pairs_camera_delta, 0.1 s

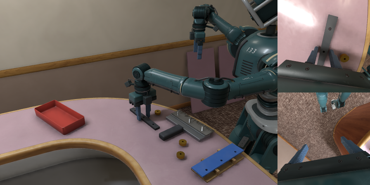R 314 -210 1295, 5 89 45, -5 45 -89, 110. L 21 103 1065, 4 89 45, 83 -28 47, 37. Base. Camera 590, -5 -89 -45

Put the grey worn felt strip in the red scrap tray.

R: position x=+0 y=+0 z=+0 | L: position x=+0 y=+0 z=-1 grip=+3 | base forward=+0 left=+0 turn_left=+0.0
